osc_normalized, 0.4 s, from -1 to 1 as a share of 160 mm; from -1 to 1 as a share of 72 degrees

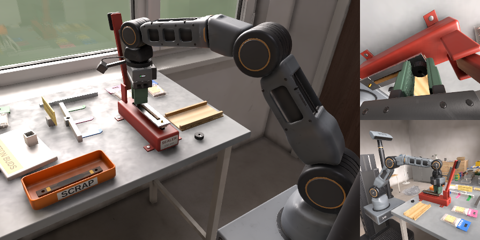R 562 200 88, -1 0 -100, 96 -27 -1, 24. Camera -149 563 504, 69 -50 -53, -56 -83 5

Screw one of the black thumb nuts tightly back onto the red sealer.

[0.005, 0.003, -0.001, -0.007, 0.002, -0.663, 1.00]
